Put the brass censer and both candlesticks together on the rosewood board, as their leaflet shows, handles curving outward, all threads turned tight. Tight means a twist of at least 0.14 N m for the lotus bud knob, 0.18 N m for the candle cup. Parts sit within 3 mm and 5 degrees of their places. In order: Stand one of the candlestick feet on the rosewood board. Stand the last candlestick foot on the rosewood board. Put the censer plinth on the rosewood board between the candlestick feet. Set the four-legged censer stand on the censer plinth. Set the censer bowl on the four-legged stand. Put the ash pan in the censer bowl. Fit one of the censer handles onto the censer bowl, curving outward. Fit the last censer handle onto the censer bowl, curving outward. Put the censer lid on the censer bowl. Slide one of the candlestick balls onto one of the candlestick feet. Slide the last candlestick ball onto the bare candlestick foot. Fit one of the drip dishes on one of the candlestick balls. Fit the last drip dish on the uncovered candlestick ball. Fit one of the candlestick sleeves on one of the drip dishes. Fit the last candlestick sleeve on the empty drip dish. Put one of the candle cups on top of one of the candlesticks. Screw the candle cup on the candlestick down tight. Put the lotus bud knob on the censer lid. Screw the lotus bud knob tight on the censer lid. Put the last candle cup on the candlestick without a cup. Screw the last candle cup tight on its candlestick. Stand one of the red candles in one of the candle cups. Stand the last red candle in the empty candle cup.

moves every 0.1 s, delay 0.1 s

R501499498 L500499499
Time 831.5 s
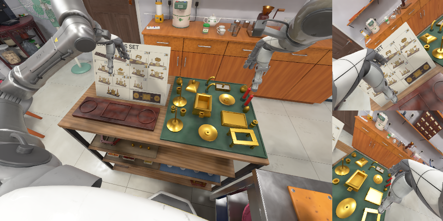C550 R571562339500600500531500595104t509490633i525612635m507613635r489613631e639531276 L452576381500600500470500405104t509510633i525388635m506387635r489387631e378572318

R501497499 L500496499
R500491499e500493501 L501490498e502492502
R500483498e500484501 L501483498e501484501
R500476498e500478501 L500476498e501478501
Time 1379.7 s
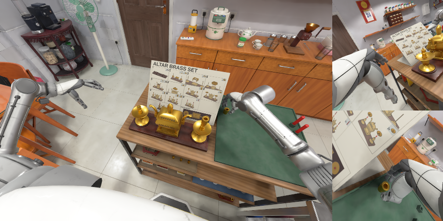C550 R595650376500600500479500598042t514522634i526580635m507580635r489543572e622607267 L410617370544589512445537426104t509510633i525388635m506387635r489387631e372609263

R501504499
hold
hold
hold
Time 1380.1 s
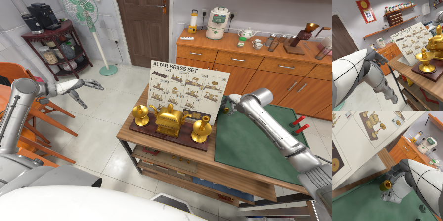C550 R595652376500600500479500598042t514522634i526580635m507580635r489543572e622608266 L410617370544589512445537426104t509510633i525388635m506387635r489387631e372609264

Rt500503500i500496500m500497500
Rt501504500i500495500m500495500
Rt501504500i500495500m500495500
Rt501504500i500495500m500495500
Ri500495500m500495500
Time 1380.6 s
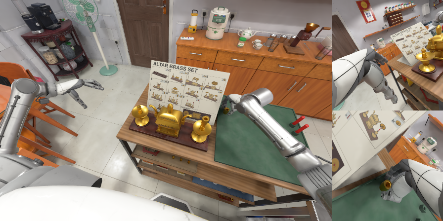C550 R595652376500600500479500598034t514525634i526575635m507575635r489543572e622608266 L410617370544589512445538426104t509510633i525388635m506387635r489387631e372609264

Rt500503500i500495500m500495500
Rt500503500i500495500m500495500
Rt500503501i500499500m500498500
Rt500500501m500501500
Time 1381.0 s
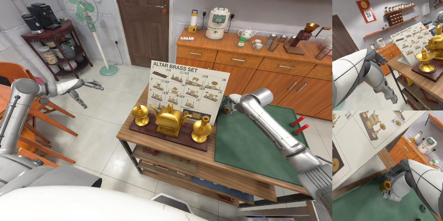C550 R595652376500600500479500598025t515528634i526570636m507570635r489543572e622608266 L410617370544589512445537426104t509510633i525388635m506387635r489387631e372609263

Rt500505499i499496499m500497499r500500499
Rt501511497i499492498m500493498r500500497
Rt501516495i499490497m499491496
Rt501516495m499492497r500500497
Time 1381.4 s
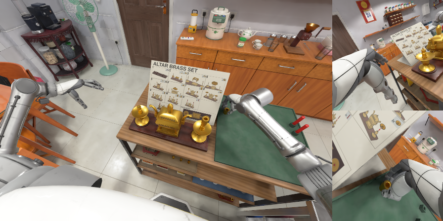C550 R595652376500600500479500598023t515529634i526568635m507569635r489543571e622608266 L410617370544589512445537426104t509510633i525388635m506387635r489387631e372609264

R500497499t501517495i498490498m499491497r500500497
R500493499t501517495r500500497
R501489499t501516495i498490497r500500497
R501486499t501517496r500501497
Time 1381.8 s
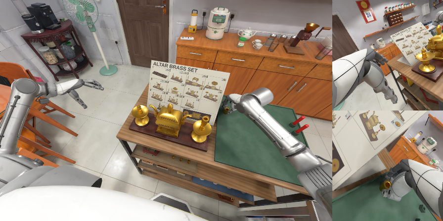C550 R595650376500600500479500598021t515530634i526567636m506568635r489544566e622607267 L410617370544589512445537426104t509510633i525388635m506387635r489387631e372609263

R501482499t501517496r500501497
R501481498t501517495r500501497
R500484498t501517495r500501497
R500490499t501517495
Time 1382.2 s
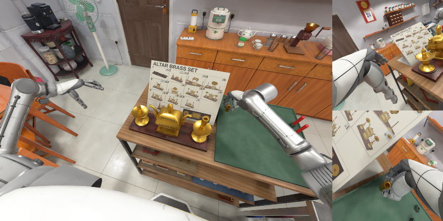C550 R595644376500600500479500598021t515530634i526567635m506567635r489545563e623605267 L410617370544589512445537426104t509510633i525388635m506387635r489387631e372609263

R501494499t501517495r500501498
R501497499t501517495r500501499
Rt500517495
Rt500517495m501492497r500501500
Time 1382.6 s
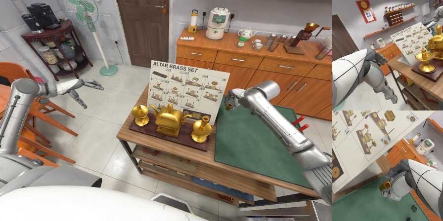C550 R596642376500600500479500598021t515530634i526567635m506567635r489546560e624604267 L410617370544589512445537426104t509510633i525388635m506387635r489387631e372609263

Rt500517495
Rt500517495
Rt500517495
Rt500517495
R500492499t500517495
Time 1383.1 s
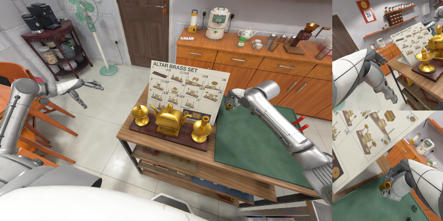C550 R595642376500600500479500598021t515530634i526567635m507567635r489547560e624604268 L410617370544589512445537426104t509510633i525388635m506387635r489387631e372609263

R500481499t500517495
R501467499t500517495
R502454498t500517495
R501445498t500517495
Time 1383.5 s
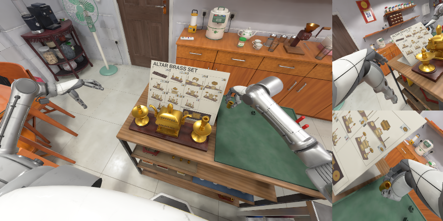C550 R595635376500600500479500598021t515530634i526567635m507567635r489547560e626601269 L410617370544589512445537426104t509510633i525388635m506387635r489387631e372609263

R500442499t500517495
R501441499t500517495
R501442499t500517495
R499442497499498501500t500517495
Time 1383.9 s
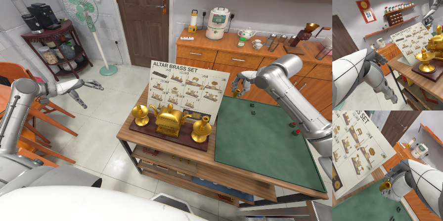C550 R595611376500600500479500598021t515530634i526567635m507567635r489547560e630591274 L410617370544589512445538426104t509510633i525388635m506387635r489387631e372609263

R495443493499496501500t500517495
R487449486500492500500t500517495
R477461477500486500500t500517495
R470475471500482500500t500517495
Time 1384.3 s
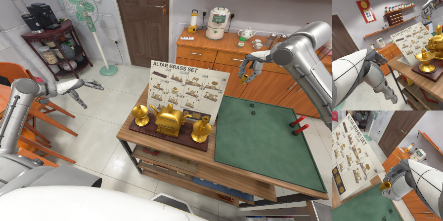C550 R593588374500600500473500596021t515530634i526567635m507567635r489547560e632579278 L410617370544589512445537426104t509510633i525388635m506387635r489387631e372609263

R467487469500481500500t500517495
R467495469499481501500t500517495
R467499469499480501500t500517495
R466500470499480501500t500517495
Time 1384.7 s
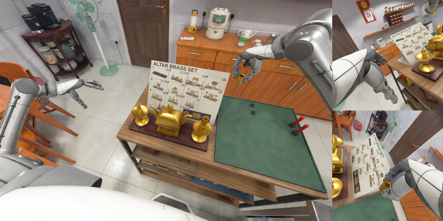C550 R579581362501600501448500586021t515530634i526567635m507567635r489547560e633577278 L410617370544589512445538426104t509510633i525388635m506387635r489387631e372609264

R465500472499480501500t500517495
R463500474499480501500t500517495
R460499477500480501500t500517495
R458499481500481501500t500517495
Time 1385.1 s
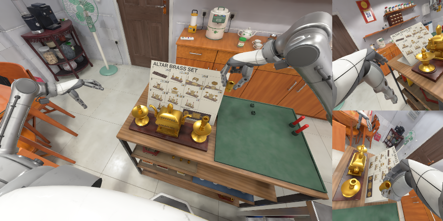C550 R564581350500600500426500567021t515530634i526567635m507567635r489547560e632578279 L410617370544589512445537426104t509510633i525388635m506387635r489387631e372609264

R456500484499481500500t500517495
R453499488499480500500t500517495
R451499493500480501500t500517495
R448499498500481501500t500517495
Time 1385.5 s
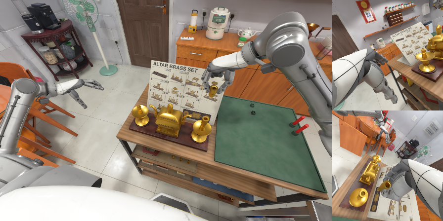C550 R545581344501600500410501544021t515530634i526567635m507567635r489547560e624578288 L410617370544589512445537426104t509510633i525388635m506387635r489387631e372609264

R446499503500482501500t500517495
R445498507500482501500t500517495
R445498510500483501500t500517495
R445498512501483501500t500517495
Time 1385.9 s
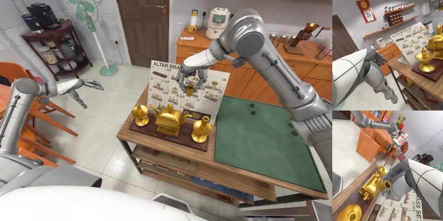C550 R522581346500600500402500517021t515530634i526567635m507567635r489547560e609575301 L410617370544589512445537426104t509510633i525388635m506387635r489387631e372609263

R445499512501483501500t500517495
R445499512501484501500t500517495
R445498512501484501500t500517495e448474521
R446500512501484501500t500517495e448472517
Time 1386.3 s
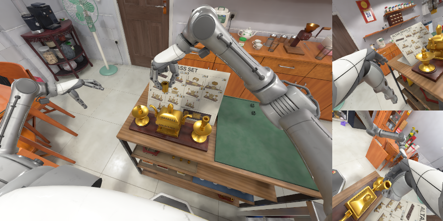C550 R499581351500600500400500492021t515530634i526567635m507567635r489547560e587569312 L410617370544589512445537426104t509510633i525388635m506387635r489387631e373609263

R447504513501484501500t500517495
R453512511501486501500t500517495
R463521508501489500500t500517495
R476529505501493501500t500517495e473497500
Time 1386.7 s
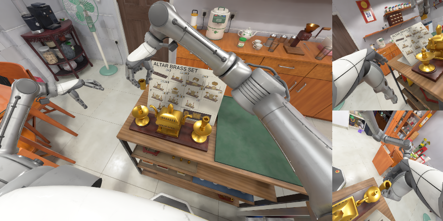C550 R476584357500600499405499469021t515530634i526567635m507567635r489547560e565560317 L410618370544589512445537426104t509510633i525388635m506387635r489387631e373609263

R488535502501496501500t500517495e488499500
R497537501t500517495e497502500
R500537500t500517495e499510498
R501533499t500517495e499512498
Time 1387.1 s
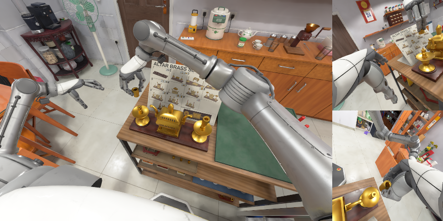C550 R469601359500600499408500462021t515530634i526567635m507567635r489547560e558561317 L410617370544589512445537426104t509510633i525388635m506387635r489387631e373609263

R501525499t500517495e499505499
R501516499t500517495e499499500
R501507499t500517495e498498500
R501502498t500517495
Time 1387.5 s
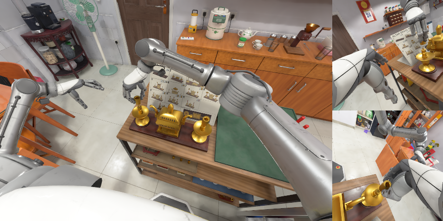C550 R469610359500600499408499462021t515530634i526567635m507567635r489547560e558563316 L410618370544589512445538426104t509510633i525388635m506387635r489387631e373609263

Rt500517495
Rt500517495
Rt500517495
Rt500517495
Rt500517495
Rt500517495
Rt500517495
Rt500517495
R502499498t500517495
R503499498t500517495m499491496 L502499498 B500501500
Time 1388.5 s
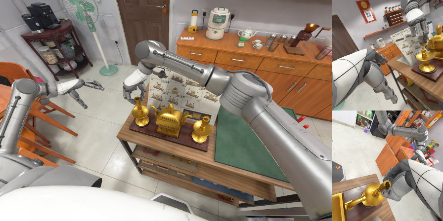C550 R469611359499600500407499462021t515530634i526567635m507567635r489547560e559563317 L410618370544589512445537426104t509510633i525388635m506387635r489387631e373609263

R504499497t500517495 L504499498 B500503500
R504498497t500517495 L505499497 B500505500
R505498497t500517495 L506499497 B500506500
R507499496t500517495 L508499496 B500507500
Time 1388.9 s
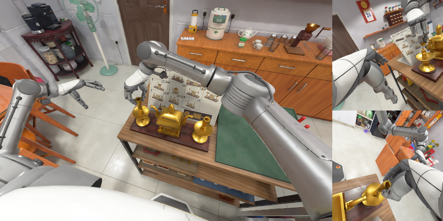C550 R470611359499600500407499462021t515530634i526567635m506567635r489547560e560563316 L411618369544589512445537426104t509510633i525388635m506387635r489387631e373610263

R510499496t500517495 L510498496 B500509500
R512498495t499517495 L511498496 B500510500
R512499495t499517495 L511499495 B500511500
R513499495t499517495 L512499495 B500512501
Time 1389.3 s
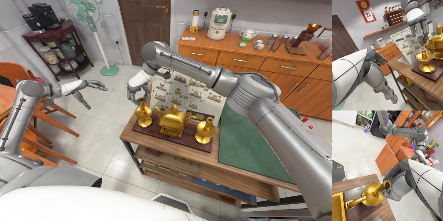C550 R474611357499600500407499462021t515530634i526567635m506567635r489547560e565564316 L415617368544589512444537426104t509510633i525388635m506387635r489387631e374610262

R513499494t499517495 L514499495 B500514501
R514498494t499517495 L515499494 B500515500
R515499494t499517495 L515499494 B500515500
R516499494t499517496m500492497 L515499494 B500515500
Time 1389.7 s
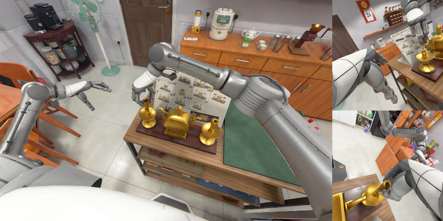C550 R479611356499600500407499462021t515530634i526566635m506567635r489547560e571565316 L421618366544589512445537426104t509510633i525388635m506387635r489387631e375612261

R517499494t499517496 L517498494 B500516500
R517498494t499517495 L517498494 B500517500
R516499493t499517495 L517499494 B500517501
R517499493t499517495e516500497 L517500494 B500517501
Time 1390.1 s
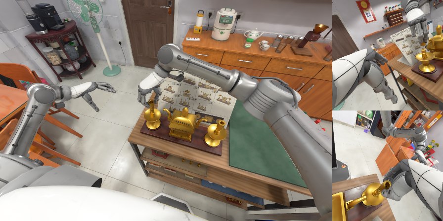C550 R486611354499600500407499462021t515530634i526566635m506567635r489547560e578567314 L428617364544589512445537426104t509510633i525388635m506387635r489387631e376613260

R517499493t499517495e516498497 L518499493 B500517501
R517498494t499517495 L517498493 B500517500
R517499494t499517495 L516498494 B500516500
R517499494t499517495 L516498494 B500516500
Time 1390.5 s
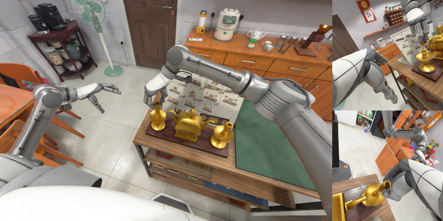C550 R494611351499600500407499462021t515530634i526566635m506567635r489547560e587567312 L436617362544589512445537426104t509510633i525388635m506387635r489387631e378616260

R516499494t499517495 L516499494e507507503 B500516501
R514499494t499517495 L515499494e507507503 B500515500
R513499495t499517495 L513499495e506506503 B500514500
R513498494t499517495 L514499495 B500513500
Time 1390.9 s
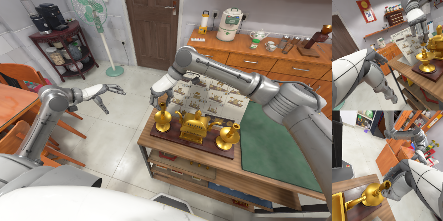C550 R499611350499600500407499462021t515530634i526566635m506567635r489547560e592567311 L441617360544589512445537426104t509510633i525388635m506387635r489387631e381618260

R513498495t499517495 L513499495 B500512500
R512499495t499517495 L511499495 B500511500
R510499495t498517495 L510498495 B500510501
R508499496t498517495 L508498496 B500508501
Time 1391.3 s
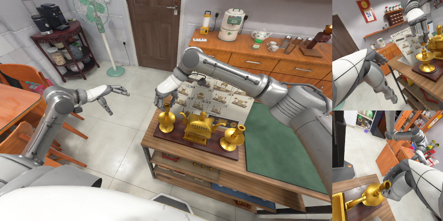C550 R504611348499600500407499462021t515530634i526566635m506567635r489547560e596568309 L446617359544589512445537426104t509510633i525388635m506387635r489387631e382620260

R507498497t498517495 L507499497 B500507500
R506498497t498517495 L506499497 B500505500
R505499498t498517495 L505499497 B500504500
R503499498t498517495 L503499498
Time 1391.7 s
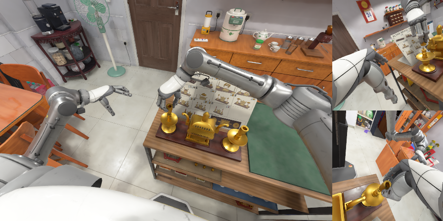C550 R507611347499600500407499462021t515530634i526566635m506567635r489547560e599568308 L448617358544589512445537426104t509510633i525388635m506387635r489387631e383620260

Rt498517495
Rt498517495
Rt498517495
Rt498516495
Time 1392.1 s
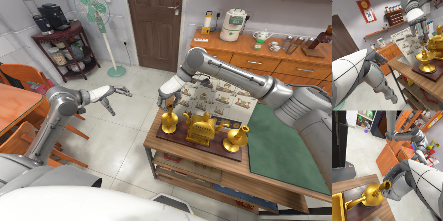C550 R507611347499600500407499462021t515530634i526566635m506567635r489547560e599568308 L449617358544589512445537426104t509510633i525388635m506387635r489387631e383621261

Rt498516495
Rt498517496
Rt498517496
Rt498517496
Rt498517495
Rt498517495
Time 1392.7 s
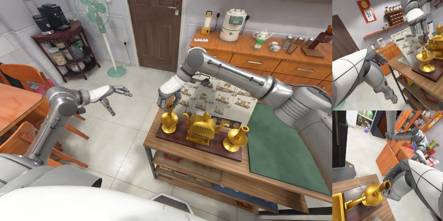C550 R507611347499600500407499462021t515529634i526566635m506567635r489547560e599568308 L448617358544589512445537426104t509510633i525388635m506387635r489387631e383621261

Rt498517495
R500501499t498517495
R500503500t498517495
R500505500t498517495
R500505499501501499500t498517495
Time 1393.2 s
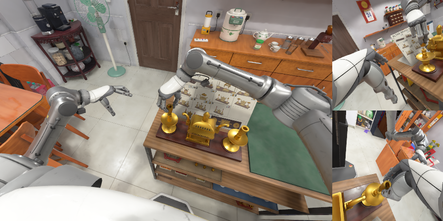C550 R507612348499600500407499462021t515530634i526566635m506567635r489547560e598568308 L448617358544589512445537426104t509510633i525388635m506387635r489387631e383621261

R500505499t498517495
R500504499500500500500t498517495
R500504499t498517495
R501504498t497517496
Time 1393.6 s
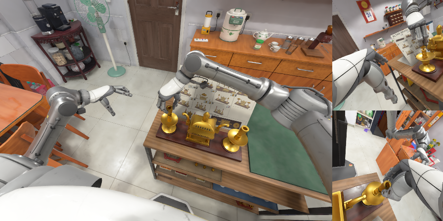C550 R506615348500600500407500463021t515530634i526566635m506567635r489547560e598570308 L448617358544589512445538426104t509510633i525388635m506387635r489387631e383621261

R501503498t497517496
R501502498t497517495
R500501498t497517495
Rt497517495
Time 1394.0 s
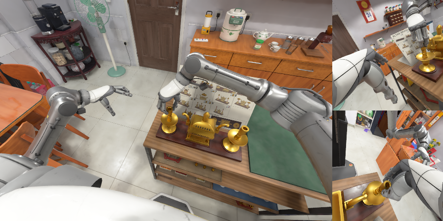C550 R507616348500600500407500463021t515529634i526566635m506567635r489547560e598571308 L448617358544589512445537426104t509510633i525388635m506387635r489387631e383621261

Rt497517495
Rt497517495
Rt497517495
Rt497517495
Rt497517495m500493497
Rt497517495
R501500499t497517495
R501500499500508500500t497518495
R501500499500519500500t497517495
R501500499500532500500t497517495
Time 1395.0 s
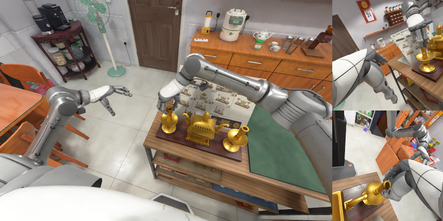C550 R506617348500600500406500467021t515529634i526566635m507566635r489547560e599571307 L448617358544589512445538426104t509510633i525388635m506387635r489387631e383621261

R502500500501544500500t497517495
R502500500501551500500t497517495
R502500499501553501500t497517495e510526485
R502500499501553501500t497517495
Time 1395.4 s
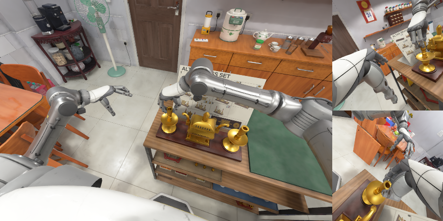C550 R507617348501600499403501525021t515529634i526566635m507567635r489547560e607574302 L448617358544589512445538426104t509510633i525388635m506387635r489387631e383621261

R502500499501553500500t497517495
R502500499501553500500t497516496
R502500498501554500500t497516496
R502500498501554499500t497516496
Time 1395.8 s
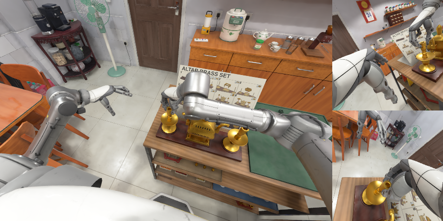C550 R507616348500600499447500585021t515529634i526566635m507567635r489547560e603587299 L448617358544589512445537426104t509510633i525388635m506387635r489387631e383621261

R502500498500553499500t497517496e453512511
R502500498500551498500t497517495e460490519
R501500497500548498500t497517495e470455531
R501500497500548498500t496516495e476420539
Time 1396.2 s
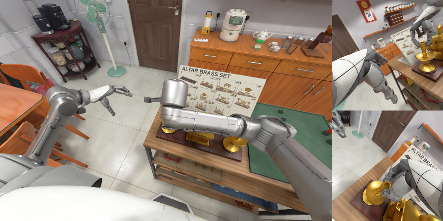C550 R508617348498600500522501598021t515530634i526566635m507567635r489547560e586592303 L449617358544589512445537426104t509510633i525388635m506387635r489387631e383621261

R503500498500550498500t496515496i498490497e471408535
R503499498499549499500t496515496m500492497e463422524
R502499497499541499500t496516496e466447513
R502499497499528499500t496516496e476468506
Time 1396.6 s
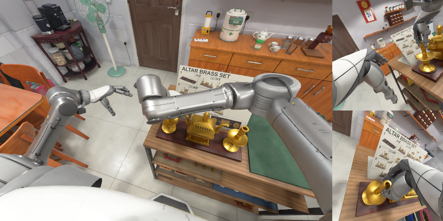C550 R508617348499600501580500560021t515530634i526567635m507567635r489547560e574559317 L449617358544589512445537426104t509510633i525388635m506387635r489387631e383621261

R502499497499514499500t496516496
R502499498t496516496
Rt496516495
Rt496517495
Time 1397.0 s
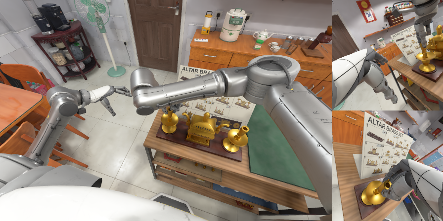C550 R508617347500600500593500537021t515529634i526566635m507567635r489547560e568551318 L449617358544589512445537426104t509510633i525388635m506387635r489387631e383621261

Rt496517495
Rt496517495m500493497
Rt498510497i499494498m500496498
Rt500502500i500499500m500499500
Rt500499500i500501500m500501500
hold
Rt500499500i499501500m500501500
Ri499501500m500501500
